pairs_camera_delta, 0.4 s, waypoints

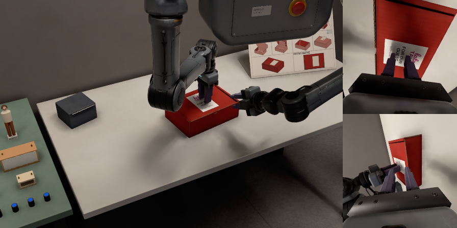R 237 -48 1596, -49 -4 87, 28 94 19, 28. L 130 -64 1693, 2 81 59, -56 -48 68, 26. Base. Camera 1045, -1 -81 -59

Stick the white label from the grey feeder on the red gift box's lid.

R: position x=+29 y=-7 z=+1 rotation rx=+0.5 ry=+0.1 rz=+0.2 grip=+42 | L: position x=+5 y=+15 z=+2 | base forward=+0 left=+0 turn_left=+0.0
